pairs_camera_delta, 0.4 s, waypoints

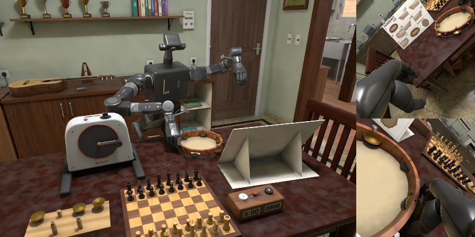R -11 157 1364, 2 92 38, 27 36 -89, 24, tips 16 18 108, 17 71 108, 6 43 69, -10 41 61, -21 40 56. L 407 -245 1711, 2 92 38, -11 -38 92, 52, tips 15 -14 124, 21 -80 126, 4 -80 125, -13 -81 122, -28 -83 109. Base. Camera 1450, -2 -92 -38

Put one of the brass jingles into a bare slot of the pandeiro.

R: position x=+4 y=+2 z=+3 grip=-15 thumb thumb_x=+0 thumb_y=+2 thumb_z=-1 index index_x=+1 index_y=-5 index_z=-2 middle middle_x=+0 middle_y=+0 middle_z=+1 ring ring_x=+0 ring_y=+0 ring_z=+0 little little_x=+0 little_y=+0 little_z=+0 | L: position x=+0 y=+0 z=+0 grip=+1 thumb thumb_x=+0 thumb_y=+0 thumb_z=+0 index index_x=+0 index_y=+0 index_z=+0 ring ring_x=+0 ring_y=+0 ring_z=+0 little little_x=+0 little_y=+0 little_z=+0 | base forward=+0 left=+0 turn_left=+0.0
